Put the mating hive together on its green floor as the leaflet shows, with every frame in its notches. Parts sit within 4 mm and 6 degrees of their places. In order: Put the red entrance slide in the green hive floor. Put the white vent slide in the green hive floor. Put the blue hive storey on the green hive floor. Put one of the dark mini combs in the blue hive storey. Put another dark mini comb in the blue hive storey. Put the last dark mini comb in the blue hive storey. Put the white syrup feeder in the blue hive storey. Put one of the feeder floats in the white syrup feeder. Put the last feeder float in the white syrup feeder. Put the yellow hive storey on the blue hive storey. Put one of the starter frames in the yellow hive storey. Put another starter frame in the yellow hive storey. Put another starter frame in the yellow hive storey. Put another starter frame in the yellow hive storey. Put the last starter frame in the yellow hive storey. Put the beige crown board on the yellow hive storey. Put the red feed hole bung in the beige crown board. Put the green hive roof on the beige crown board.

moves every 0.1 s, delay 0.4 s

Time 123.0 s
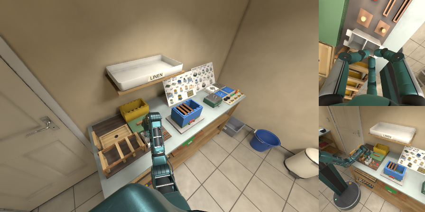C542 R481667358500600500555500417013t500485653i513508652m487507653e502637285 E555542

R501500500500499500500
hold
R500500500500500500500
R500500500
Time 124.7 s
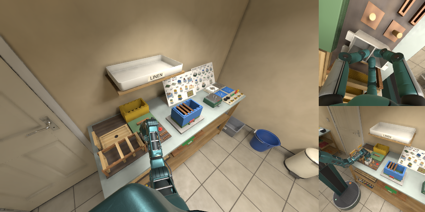C542 R477681359500600500559500419011t500485653i512507652m489506652e501639282 E555542

Rt500500499i496498500m504497500
R500501499i495497500m505497500
Rt500499499m501499499
Rt500502500i499499499m502499499
Rt500505498i495497496m506497496
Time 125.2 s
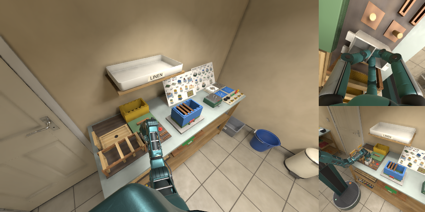C542 R477681359500600500559500419006t500488653i509505653m491505653e501639282 E555542

Rt500508497i492495494m510494494
hold
hold
hold
hold
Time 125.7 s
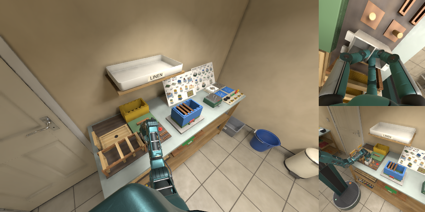C542 R477681359500600500559500419002t500487652i507504652m493504653e501639282 E555542

hold
R500499501
hold
R501499500
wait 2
R500491500
